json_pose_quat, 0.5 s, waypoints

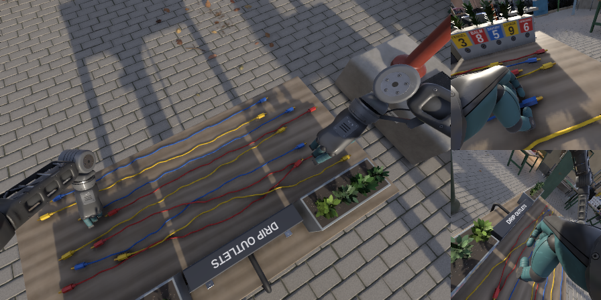R 380 -310 253, 1 -1 -100, -43 91 -1, 14, tips 17 27 107, 17 67 108, 6 43 74, -10 40 67. L 400 437 3, -13 38 -92, 95 30 -1, 14, tips 17 -27 107, 17 -67 108, 6 -44 74, -10 -40 66. Base. Camera 217 -11 792, 39 -8 -92, -19 -98 0
{"right": {"position": [0.380, -0.310, 0.253], "rotation": [0.004, -0.218, 0.976, -0.006], "gripper": 0.014, "thumb": [0.017, 0.027, 0.107], "index": [0.017, 0.067, 0.108], "middle": [0.006, 0.043, 0.074], "ring": [-0.010, 0.040, 0.067]}, "left": {"position": [0.400, 0.437, 0.003], "rotation": [0.169, -0.579, -0.789, -0.115], "gripper": 0.014, "thumb": [0.017, -0.027, 0.107], "index": [0.017, -0.067, 0.108], "middle": [0.006, -0.044, 0.074], "ring": [-0.010, -0.040, 0.066]}, "base": [0.000, 0.000, 0.000]}

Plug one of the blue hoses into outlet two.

{"right": {"position": [0.381, -0.310, 0.254], "ring": [-0.010, 0.040, 0.066]}, "left": {"position": [0.400, 0.438, -0.005], "rotation": [0.169, -0.580, -0.789, -0.117], "gripper": 0.007, "thumb": [0.017, -0.031, 0.107], "index": [0.017, -0.062, 0.108], "middle": [0.006, -0.044, 0.073], "ring": [-0.010, -0.040, 0.065]}}
